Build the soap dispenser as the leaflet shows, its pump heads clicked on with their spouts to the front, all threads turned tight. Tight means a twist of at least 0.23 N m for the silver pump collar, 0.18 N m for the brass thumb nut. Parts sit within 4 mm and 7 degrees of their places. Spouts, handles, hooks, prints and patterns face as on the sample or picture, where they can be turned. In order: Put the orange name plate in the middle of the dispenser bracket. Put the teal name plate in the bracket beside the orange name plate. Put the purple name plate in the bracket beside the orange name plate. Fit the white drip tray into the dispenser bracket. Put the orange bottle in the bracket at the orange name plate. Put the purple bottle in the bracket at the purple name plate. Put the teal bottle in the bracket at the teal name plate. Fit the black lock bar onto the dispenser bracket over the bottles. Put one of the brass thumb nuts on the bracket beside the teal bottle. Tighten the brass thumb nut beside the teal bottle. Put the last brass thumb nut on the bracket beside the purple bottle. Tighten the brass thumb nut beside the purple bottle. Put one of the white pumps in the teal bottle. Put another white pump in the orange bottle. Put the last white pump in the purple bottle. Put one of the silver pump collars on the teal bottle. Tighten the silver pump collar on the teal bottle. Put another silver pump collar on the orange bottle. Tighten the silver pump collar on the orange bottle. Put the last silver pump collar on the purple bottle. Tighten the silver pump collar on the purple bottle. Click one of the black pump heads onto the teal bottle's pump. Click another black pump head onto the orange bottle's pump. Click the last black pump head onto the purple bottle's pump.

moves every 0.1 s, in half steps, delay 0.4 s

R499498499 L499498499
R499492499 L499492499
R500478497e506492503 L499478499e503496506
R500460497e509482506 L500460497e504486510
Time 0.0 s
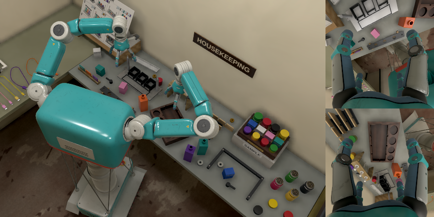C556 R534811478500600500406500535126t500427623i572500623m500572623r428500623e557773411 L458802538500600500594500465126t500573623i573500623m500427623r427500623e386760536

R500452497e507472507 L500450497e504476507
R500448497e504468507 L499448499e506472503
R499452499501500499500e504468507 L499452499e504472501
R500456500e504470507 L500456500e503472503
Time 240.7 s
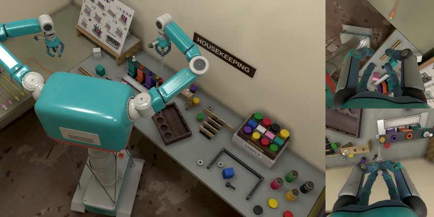C556 R506802550499600500504500600005t500492622i509500622m500510623r491500622e550768495 L360820558501600499434501575035t500524623i524500623m500476623r476500623e297762521

R446550535501494502500
R476550515
R494536502
R499518498
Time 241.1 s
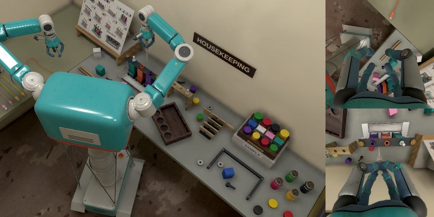C556 R486805564500600500495500600005t500492622i509500622m500510623r491500622e533768511 L360821558501600499434501575035t500524623i524500623m500476623r476500623e297762521

R499504498
hold
hold
R500506497503498500500
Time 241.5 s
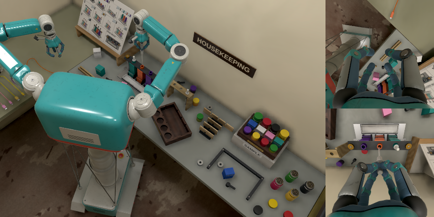C556 R482814566499600500494500600005t500492622i509500622m500510623r491500622e531772513 L360820558501600499434501575035t500524623i524500623m500476623r476500623e297762521

R501516494506498501500
R501524494
R500532497
R500546500
R499558498
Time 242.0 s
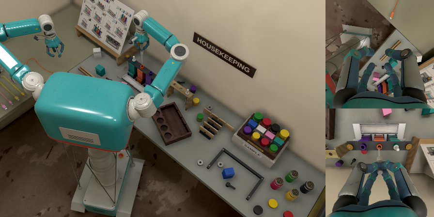C556 R482815566499600502494498600005t500492622i509500622m500510623r491500622e533774513 L360820558501600499434501575035t500524623i524500623m500476623r476500623e297762521

R500566497
R500566497e506530501
R499552498
R499534498
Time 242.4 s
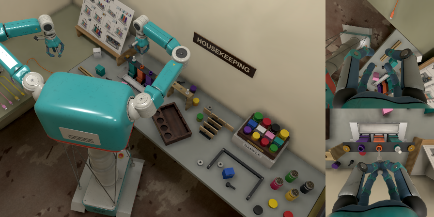C556 R482826566499600503494497600005t500492622i509500622m500510623r491500622e534779513 L360820558501600499434501575035t500524623i524500623m500476623r476500623e297762521

R499516498
hold
Rt500522485m501468474r530500475
hold
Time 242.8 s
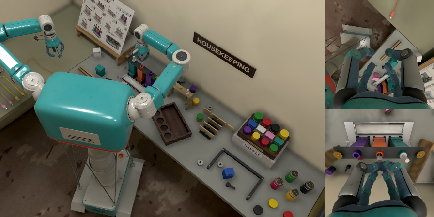C556 R482837566499600503493497600005t500492622i509500622m500510623r491500622e535785513 L360820558501600499434501575035t500524623i524500623m500476623r476500623e297762521

R502498499
R502502499
R500506497
R499508498500502500500
R499508498
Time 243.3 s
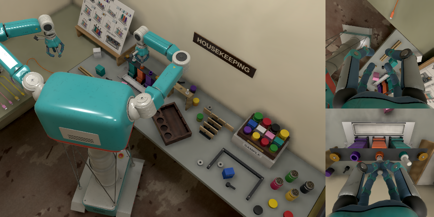C556 R482839566499600503493497600005t500492623i509500622m500510623r491500622e535785513 L360820558501600499434501575035t500524623i524500623m500476623r476500623e297762521

R499508498
R500508497
R500508497
R500508500
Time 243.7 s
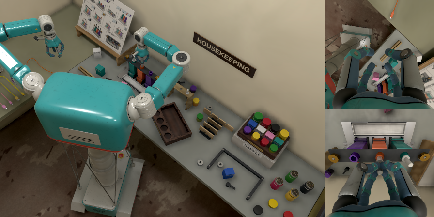C556 R482841566499600503494497600005t500492623i509500622m500510623r491500622e535786513 L360820558501600499434501575035t500524623i524500623m500476623r476500623e297762521

R500508500
R499508498
R500508497498500501500
R500508497
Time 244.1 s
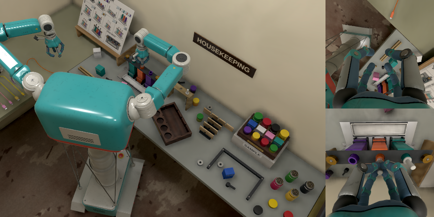C556 R482844566499600503494497600005t500492623i509500622m500510623r491500622e535788514 L360820558501600499434501575035t500524623i524500623m500476623r476500623e297762521

R499508498
R499508498
hold
R499498498
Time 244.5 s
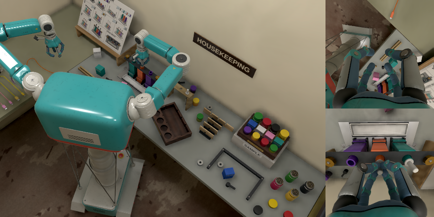C556 R483846566498600502494498600005t500492623i509500622m500510623r491500622e535789514 L360820558501600499434501575035t500524623i524500623m500476623r476500623e297762521

R500498500
hold
hold
hold
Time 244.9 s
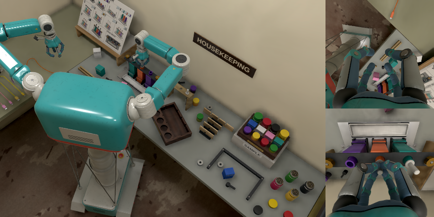C556 R482847565498600502494498600005t500492623i509500622m500510623r491500622e535789514 L360820558501600499434501575035t500524623i524500623m500476623r476500623e297762521

hold
Rt500519487i473499479m501472479r526499479
Rt500508496i487500493m501487493r512500493
Rt500499500i501500500m500501500r499500500
Rt500498500i502500500m500502500r498500500
Rt500497500i503500500m500503500r498500500
Rt500496500i503500500m500503500r497500500
Ri503500500m500503500r497500500
Rt500497500m500503500
Ri502500500
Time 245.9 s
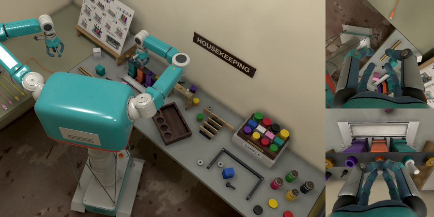C556 R482847566498600502494498600011t500489623i512500623m500513623r488500623e535789514 L360820558501600499434501575035t500524623i524500623m500476623r476500623e297762521

Ri502500500
Rt500499500r499500500
R499484498
R500470497
R502452496
R507438492
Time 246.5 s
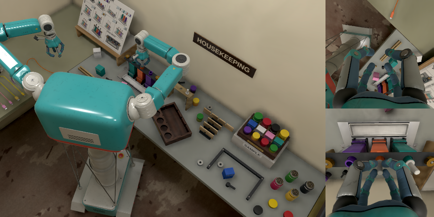C556 R482847566498600502494498600017t500485623i515500623m500516623r485500623e535789514 L360820558501600499434501575035t500524623i524500623m500476623r476500623e297762521

R532436476500506500500
R561444454500514500500t500497500i503500500m500502500r497500501
R584464439499518498500t500496500i504500500m500503500r496500501
R594484432499520498500m500503500
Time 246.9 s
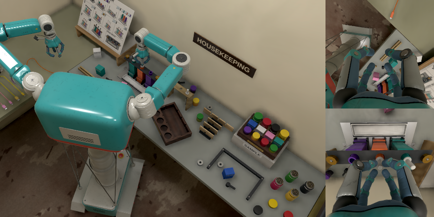C556 R483839565498600502494498600018t500485623i515500623m500516623r485500623e536785513 L360820558501600499434501575035t500524623i524500623m500476623r476500623e297762521

R596494431497522500500r498500500e570486413
R597496430497522500500e564484405
R596496428499522498500e558484397
R597496430500520500500
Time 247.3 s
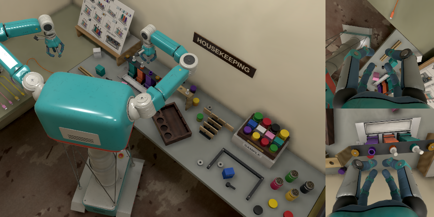C556 R497830555499600502505498600023t500482623i518500623m500518623r482500623e550781499 L360820558501600499434501575035t500524623i524500623m500476623r476500623e297762521

R597496430498520501500
R596496431497522500500
R596498431499522498500
R594504432499522498500
